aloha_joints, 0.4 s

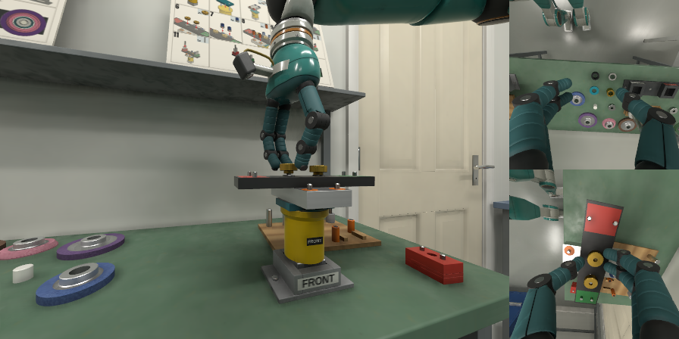R joints 136 74 -88 121 117 -87 66, 400 -152 175, 0 0 -100, 99 14 0, 27, tips 0 -22 145, 12 21 147, -12 22 147. L joints 144 90 -82 131 129 -95 -19, 320 210 233, 0 -1 -100, 4 100 -1, 64, tips 0 41 145, 12 -40 147, -12 -40 147. Torso joints 409. Base. Head -18 0. Camera 185 -28 160, 95 -31 0, -31 -95 0
[2.509, 1.569, -1.429, 2.287, 2.246, -1.665, -0.332, 0.51, 0.000, 0.041, 0.145, 0.012, -0.040, 0.147, -0.012, -0.040, 0.147, 2.371, 1.288, -1.531, 2.104, 2.041, -1.510, 1.150, 0.21, 0.000, -0.022, 0.145, 0.012, 0.021, 0.147, -0.012, 0.022, 0.147, 0.409, 0.000, 0.000, 0.000, -0.315, 0.001]

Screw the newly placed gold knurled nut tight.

[2.511, 1.570, -1.427, 2.287, 2.248, -1.667, -0.332, 0.51, 0.000, 0.041, 0.145, 0.012, -0.039, 0.147, -0.012, -0.039, 0.147, 2.297, 1.286, -1.435, 2.102, 2.020, -1.557, 0.279, 0.22, 0.000, -0.023, 0.146, 0.012, 0.022, 0.147, -0.012, 0.021, 0.147, 0.408, 0.000, 0.000, 0.000, -0.313, 0.001]
